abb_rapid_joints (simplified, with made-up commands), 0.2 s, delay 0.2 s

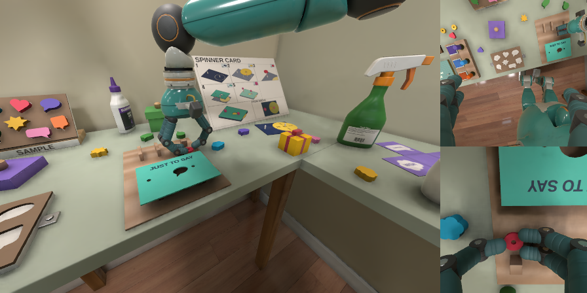R joints 105 37 -82 88 84 -80 -36, 509 -13 6, 0 0 -100, -35 94 0, 14, tips 0 -17 130, 12 13 132, -12 14 131. L joints 151 85 -75 107 -49 115 -25, 369 238 423, 0 0 -100, 0 -100 0, 126, tips 0 75 145, 12 -74 147, -12 -74 147. Torso joints 379. Base. Head -13 29. Camera 183 -20 189, 86 -19 -48, -22 -98 0
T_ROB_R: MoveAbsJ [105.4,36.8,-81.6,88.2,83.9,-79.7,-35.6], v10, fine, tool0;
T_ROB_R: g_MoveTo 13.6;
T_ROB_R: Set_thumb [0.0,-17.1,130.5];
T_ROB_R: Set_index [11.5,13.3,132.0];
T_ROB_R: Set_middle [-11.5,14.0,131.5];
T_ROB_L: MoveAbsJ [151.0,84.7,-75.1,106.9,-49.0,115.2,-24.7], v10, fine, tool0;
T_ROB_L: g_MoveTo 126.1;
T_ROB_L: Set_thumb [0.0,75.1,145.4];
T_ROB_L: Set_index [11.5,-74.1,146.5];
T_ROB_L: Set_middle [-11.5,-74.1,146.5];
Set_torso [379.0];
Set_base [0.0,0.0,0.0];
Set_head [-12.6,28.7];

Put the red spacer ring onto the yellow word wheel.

T_ROB_R: g_MoveTo 11.2;
T_ROB_R: Set_thumb [0.0,-16.0,128.5];
T_ROB_R: Set_index [11.5,11.3,130.0];
T_ROB_R: Set_middle [-11.5,13.3,129.9];
Set_base [-0.3,0.1,0.0];
